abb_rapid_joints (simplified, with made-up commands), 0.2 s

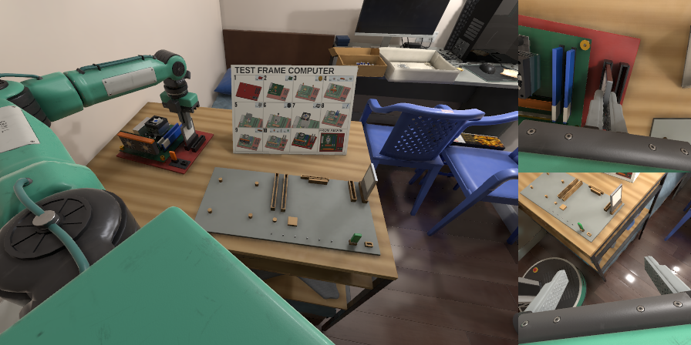R joints 133 72 -124 119 -50 54 137, 502 -244 287, 18 66 -73, 97 -22 4, 110. L joints 87 90 -92 89 90 -85 20, 463 680 97, 0 0 -100, 37 -93 0, 6. Torso joints 602. Base. Head 40 47. Camera 115 53 572, 52 44 -73, 64 -77 0
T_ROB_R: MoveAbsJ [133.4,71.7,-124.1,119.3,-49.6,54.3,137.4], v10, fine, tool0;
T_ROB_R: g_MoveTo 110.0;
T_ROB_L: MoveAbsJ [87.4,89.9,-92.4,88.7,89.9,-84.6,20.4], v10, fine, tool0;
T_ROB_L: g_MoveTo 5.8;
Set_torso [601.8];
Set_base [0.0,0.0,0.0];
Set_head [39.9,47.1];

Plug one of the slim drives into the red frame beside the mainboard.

T_ROB_R: MoveAbsJ [133.3,71.7,-124.2,119.3,-49.7,54.2,137.4], v10, fine, tool0;
T_ROB_L: MoveAbsJ [87.4,89.9,-92.3,88.6,89.9,-84.6,20.3], v10, fine, tool0;
T_ROB_L: g_MoveTo 20.8;
Set_base [0.0,0.1,0.0];
